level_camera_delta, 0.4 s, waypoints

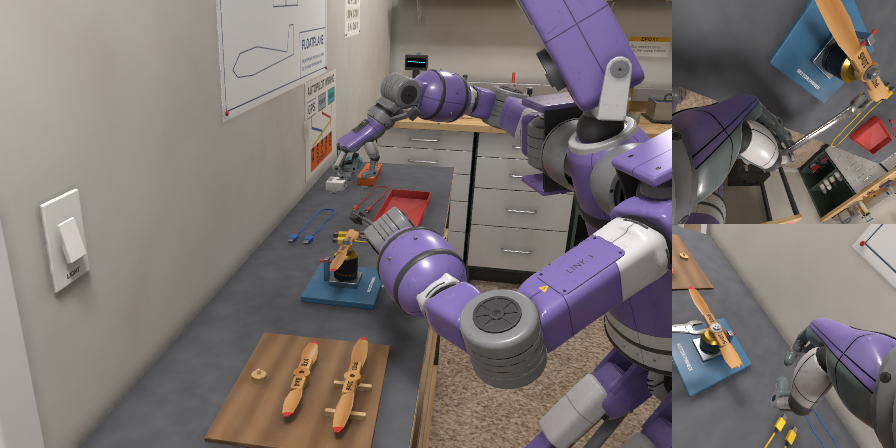R 47 390 1326, 0 100 0, -95 0 -30, 11, tips 18 28 107, 18 65 108, 7 44 74, -10 40 66. L 163 464 1109, 47 0 88, 8 -100 -4, 0, tips 16 -40 124, 24 -53 125, 6 -53 124, -10 -38 58. Base. Camera 583, 0 35 94, 100 -1 0

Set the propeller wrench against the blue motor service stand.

R500500500500500500501t500500500i500500500m500500499r500500500 L496503502498498500500t502475489i497511495m499511494r500500500 B500500500
